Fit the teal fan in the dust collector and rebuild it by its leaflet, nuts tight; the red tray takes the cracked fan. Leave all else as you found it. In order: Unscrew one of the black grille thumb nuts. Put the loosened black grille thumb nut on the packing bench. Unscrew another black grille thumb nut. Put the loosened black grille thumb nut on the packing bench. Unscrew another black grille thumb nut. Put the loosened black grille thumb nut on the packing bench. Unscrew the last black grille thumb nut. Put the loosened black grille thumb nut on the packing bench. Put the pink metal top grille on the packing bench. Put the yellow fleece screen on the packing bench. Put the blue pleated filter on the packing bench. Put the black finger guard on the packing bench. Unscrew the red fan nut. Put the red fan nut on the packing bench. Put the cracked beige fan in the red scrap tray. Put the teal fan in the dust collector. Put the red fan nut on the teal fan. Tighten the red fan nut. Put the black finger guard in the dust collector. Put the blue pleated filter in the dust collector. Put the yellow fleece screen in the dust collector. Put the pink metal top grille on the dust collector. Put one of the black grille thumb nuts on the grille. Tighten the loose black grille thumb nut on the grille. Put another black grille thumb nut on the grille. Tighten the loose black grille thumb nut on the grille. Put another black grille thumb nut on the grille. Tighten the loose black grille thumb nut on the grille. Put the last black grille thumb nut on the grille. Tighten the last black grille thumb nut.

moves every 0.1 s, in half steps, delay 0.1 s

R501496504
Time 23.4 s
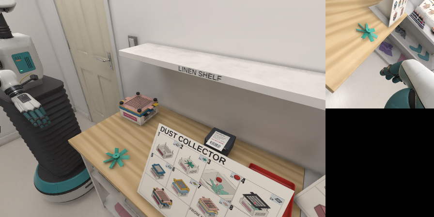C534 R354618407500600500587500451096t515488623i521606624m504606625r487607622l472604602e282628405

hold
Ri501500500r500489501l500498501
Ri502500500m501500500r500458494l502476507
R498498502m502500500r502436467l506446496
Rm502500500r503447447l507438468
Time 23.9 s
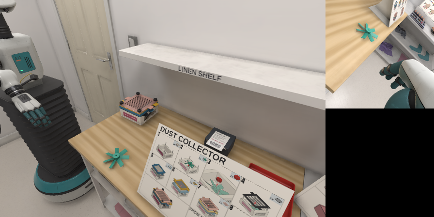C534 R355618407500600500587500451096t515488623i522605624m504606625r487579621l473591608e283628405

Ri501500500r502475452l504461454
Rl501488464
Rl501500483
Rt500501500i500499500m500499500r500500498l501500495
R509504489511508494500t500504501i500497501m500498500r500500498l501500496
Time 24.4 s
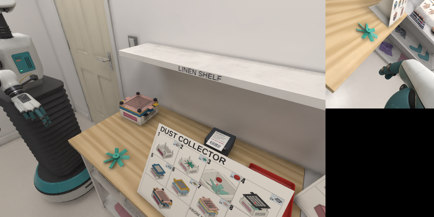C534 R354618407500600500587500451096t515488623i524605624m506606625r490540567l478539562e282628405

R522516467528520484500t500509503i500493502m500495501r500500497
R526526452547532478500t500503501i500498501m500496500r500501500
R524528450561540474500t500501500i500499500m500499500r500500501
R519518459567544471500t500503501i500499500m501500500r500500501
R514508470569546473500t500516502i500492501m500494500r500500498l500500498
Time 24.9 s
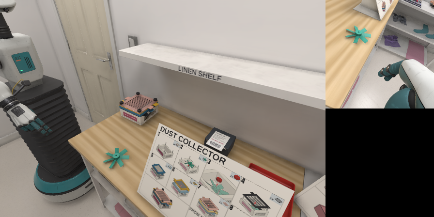C534 R360623398519593533574508433093t515493624i524601626m506602626r490540566l479539559e269622395

R511500476571546475500t500508502i500497501m500496500r500500499l500499500
R510494481572546476500t501524501i499489502m500487500r500501498l500500498
R508488481572546477500t500494499i500502499m500499500r500500501l500500501
R508484481572546476500t500511500i500493500m500492500r500500499l501500499
R506480481572544478500t499487497i501504498m500502499r500500502l501500502
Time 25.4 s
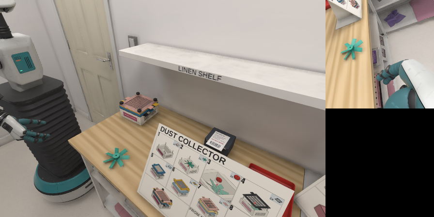C534 R364621393556552564549542423070t515508627i523593627m506594626r490540565l478539558e252613389

R506478481572542478500i500500499m500499500
R503476479572542478500t500491498i500501499m500501500l500500501
R501476478572540478500t500502500i500498500m500494500r500500499
R499474476574540478500t501520501i500491501m500487499r500500497l500500498
R499474474576540478500t500508500i500496500m500496499r500500499l500500499
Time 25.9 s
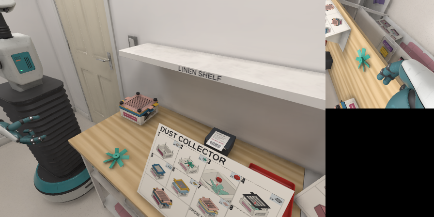C534 R366614387584498554535578448073t515503625i524592626m506590625r490540566l479539560e242610389

R496474472574538478500t501519498i499490500m500492499r500500498l500500498
R492476473576536476500t500492499i500503499m500504501r500500502l500500501
R490476471575536474500t500492499i500501499
R488478469573534474500t499493500i501499500m500501501
R486478470573534474500t500497500i500498500m500500499
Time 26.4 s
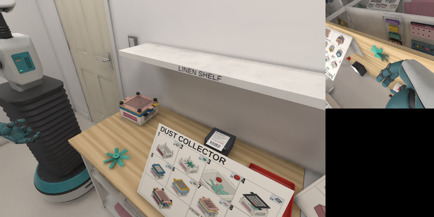C534 R365606377590457508543590494063t515509624i523588625m506587626r490540566l478539559e236612394

R482480470575532472500t500501500m500499500
R480480470574530468500t500504500i500499500m500499500
R480482470574530468500t500501500
R480484472574528466500t500505500i500497500m500497500
R480482474574528464500t501518498i499491499m500490498r500500498l501500498
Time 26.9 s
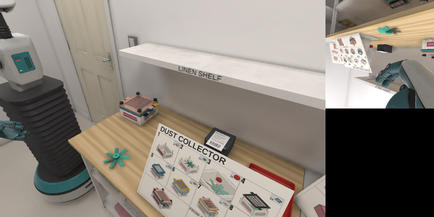C534 R358602366572450452568566533059t515511624i524584626m506584626r490540566l478539559e233617401

R479484477574526462500t500507500i500497500m500496500r500500499l501500500
R481480480571524460500t501522496i499489499m500488498r500500498l501500498
R482480486571520458500t499492501i501501500m500501501r500500501l500500501
R485478490571520456500t499493500i501499500m500500501l500500501
R489476493571518454500m500504501
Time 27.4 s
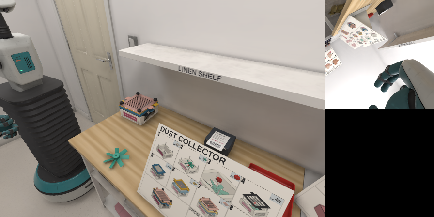C534 R351599358544476414590511543036t515524624i523576625m506575625r490540565l479539558e236625411

R494474497568516453500t500495500r500500501
R496478503552510465500
R499488504526506482500
R501494504505502495500
R502496502
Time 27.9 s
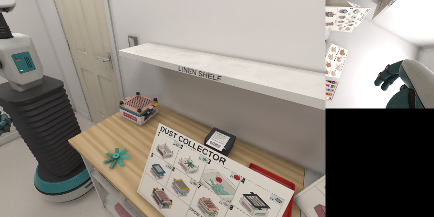C534 R349596357533505406590468530047t515515624i524577625m506578625r490540566l479539559e244632419

hold
hold
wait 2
B500500502
B501499508
B502499517
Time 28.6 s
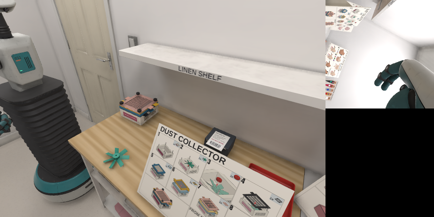C534 R349596357533504406590468530047t515515624i524577625m506578625r490540566l479539559e244632419

B503498525
B504497533
B505496541
B506496549
B506496556
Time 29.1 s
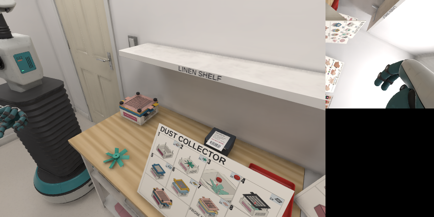C534 R366596363544504410586468540047t515515624i524577625m506578625r490540566l479539559e253632413

B507495563
B508495568
B509495573
B509494577
B509494580
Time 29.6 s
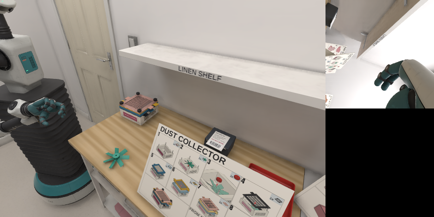C534 R397596382564504423574468560047t515515624i524577625m506578625r490540566l479539559e274632404

B510494583
B510494584
B510493586
B510493585
B510493585
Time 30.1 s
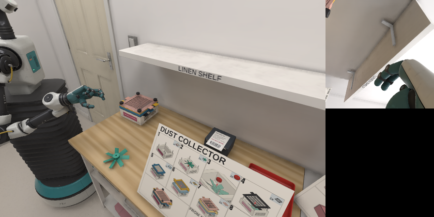C534 R429596416584504446552468579047t515515624i524577625m506578625r490540566l479539559e304633400

B510494582
B509494580
B509494576
B509494573
B508495566
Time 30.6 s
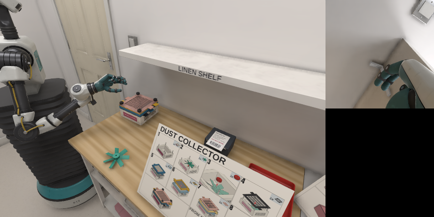C534 R448596456596504473527468591047t515515624i524577625m506578625r490540566l479539559e334633405

B507496561
B506496555
B505496547
B505497540
B504497532
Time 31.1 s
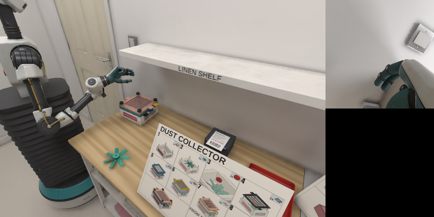C534 R454596486600504493508468595047t515515624i524577625m506578625r490540566l479539559e354633413

B503498524
B501499515
B501500507
hold
hold
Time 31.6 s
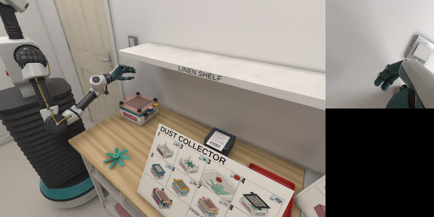C534 R454596496600504500502469595047t515515624i524577625m506578625r490540566l479539559e360632418

hold
E493499
E471495
E439490
E406484
E383480
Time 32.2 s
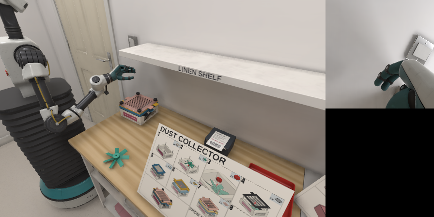C534 R454596496600504500502469595047t515515624i524577625m506578625r490540566l479539559e361632418

E377479
E389481
E418486
hold
hold
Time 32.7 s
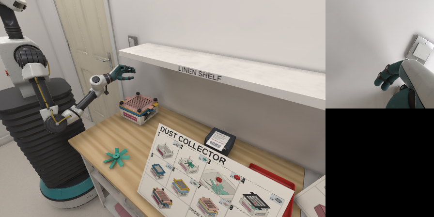C534 R454596496600504500502468595047t515515624i524577625m506578625r490540566l479539559e361632418

hold
hold
hold
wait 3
R497494503e507504498
Re511510498
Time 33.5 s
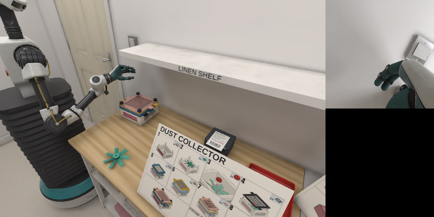C534 R454596496600504500502468595047t515515624i524577625m506578625r490540566l479539559e361632418

R499494504e518518498
Re525522496
Re530524494
Re535524492
Re540522489
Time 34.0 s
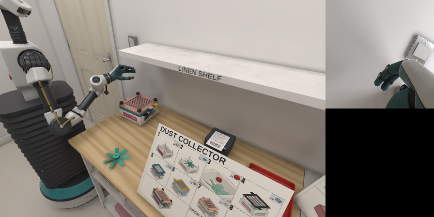C534 R454596496600504500501469595047t515515624i524577625m506578625r490540566l479539559e365637417

Re543520486
Re547516481
Re551508478
R497496503e550500474
Re545492472
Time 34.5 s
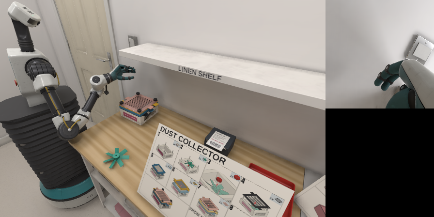C534 R455596496600504500501469595047t515515624i524577625m506578625r490540566l479539559e376642414

Re538486473
R497496503e528484476
Re516488485
hold
hold
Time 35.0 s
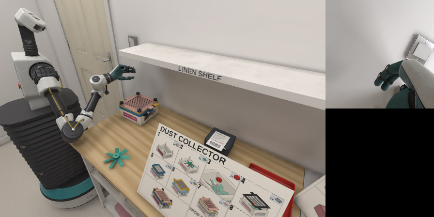C534 R455596496600504500502469595047t515515624i524577625m506578625r490540566l479539559e385639408

hold
hold
R497492503e497498501
R495478502e491500512
R493458502501500498500e481500529
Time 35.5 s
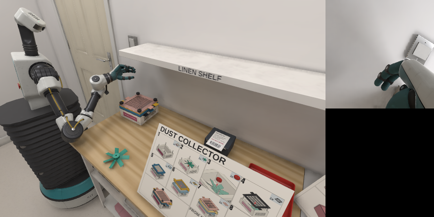C534 R455595496600504500502469595047t515515624i524577625m506578625r490540566l479539559e384639408

R493446502e477496538
R495438502e484486539
R499448504e485482535
R498452506e484478530
R498460506e481476523
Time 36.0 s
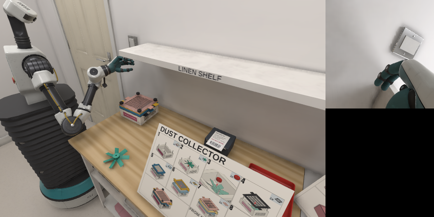C534 R454582495600503499501468595047t515515624i524577625m506578625r490540566l479539559e380637417

R499464504e480472518
R499476504499500502500e476472513
hold
hold
R499502504
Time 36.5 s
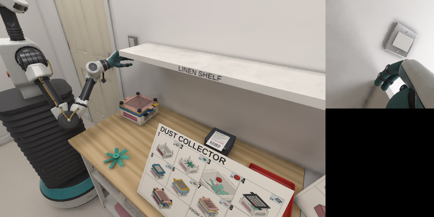C534 R454576496600504500502468595047t515515624i524577625m506578625r490540566l479539559e375631423

hold
hold
R499498502502502501500t500501500
R507514498509510510500
R515534495520520522500t500502500m500499500
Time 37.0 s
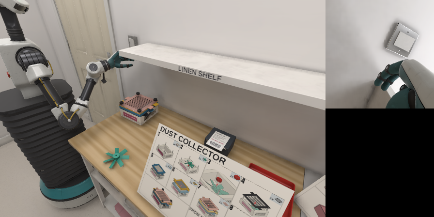C534 R455577495600505499503467595047t515516624i524577625m506578625r490540566l479539559e375632423

R522550493529530532500t500501500
R526558493536538537500i500499500
R525560495540542542500
R524560498541544545500t500501500
R521558501543546546500t500506500i499497500m500497500r500500499l500500499
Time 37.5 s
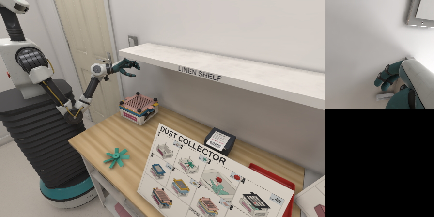C534 R461593493589539477542450576045t515517624i524577625m506577625r490540566l479539559e366641448

R518556504543546546500t500500501i499500500m500499500r500501500l501500500
R514550507544546548500t500507499i499496499m500496499r500500499l500500499
R514546509542546548500t500499500i501500500m500499500r500500501l500500501
R511542510543546546500i501500500m500500501
R508540512543544546500m500501501
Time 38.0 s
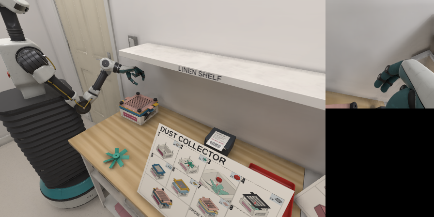C534 R464609494552581471585456530037t515521624i524574625m506574625r490540566l479539559e371637470

R506538513543544546500
R506536513543544546500i500499500
R504534512539542544500
R503528510535536538500
R500514506521522523500
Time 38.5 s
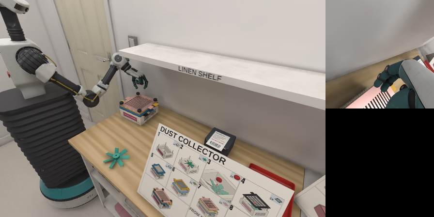C534 R465621498507600494598492484040t515519624i524574625m506575626r490540566l478539560e385628475

hold
hold
hold
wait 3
R496496500
R495494502
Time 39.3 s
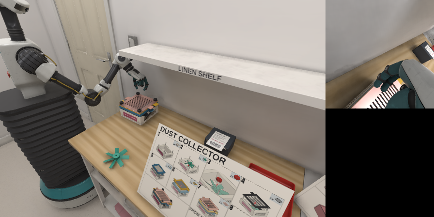C534 R465622499500600500597500477040t515519624i524574625m506575626r490540566l478539560e389626474

hold
hold
hold
R521506489500502500500
R548514475500504500500
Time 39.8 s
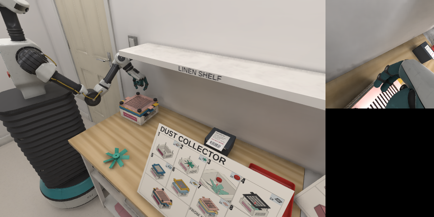C534 R465622499500600500597500477040t515519624i524574625m506575626r490540566l478539560e388626475

R573518459500506500500
R581514449500508500500
R577506443500510500500
R564498443501510498500
R545496453501510498500
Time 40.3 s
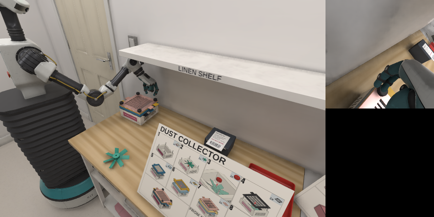C534 R482626489499600500596501471040t515519624i524574625m506575626r490540566l478539560e398620465

R530498464501510498500
R515498482
hold
hold
hold
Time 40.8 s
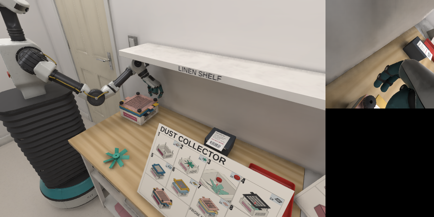C534 R490627481499600500594501466040t515519624i524574625m506575626r490540566l478539560e402617460

R496496499
R496498499t500501500m500498499
R494510500498500499500m500499499
R493522502
R493528502t501509498i499496499m500496499r500500499l500500499
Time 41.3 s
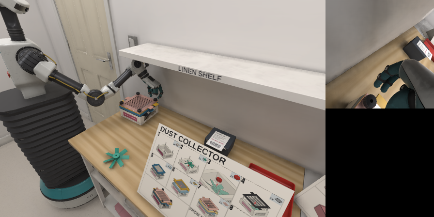C534 R489628481500600500594500466039t515520624i524574625m506573625r490540566l478539560e402617460

R496522500t500501500i499500500m500500501
R496512499t501513498i499494499m500494499r500500498l501500498
Rt499498501i500502501m500501501r500500501l501500500
Rt500497501i501500501r500500501
Rt499495501m500501501l500500501
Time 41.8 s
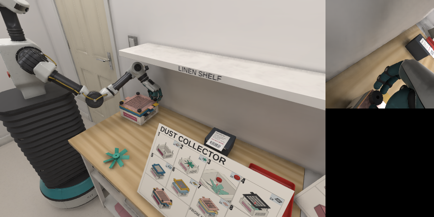C534 R489633481500600500594500466028t515527624i523571625m506570625r490540566l479539559e400620459

Rt500504499i500498499m500497499r500500499
R497496501t500503500i500495500m500496500r499500500
Rt501512498i499493499m500495499r500500499l500500499
Rt502524492i499487497m500489496r500500497l500500498
Rt500505499i500497499m500497499r501500500l501500500
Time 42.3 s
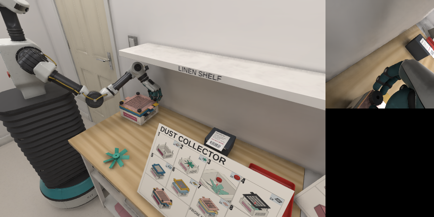C534 R489633481500600500594500466021t516531623i523566625m506567625r490540566l479539559e400620459

Rt500495501i500501500m500501501r500500501l500500501
Rt501508498i499495499m500496499r500500501l501500500
Rt502522492i498488497m499489496r500500497l500500498
Rt503530487i498484495m499485493r500500497
Rt503531486i498484495m499485494r500500497l501500497
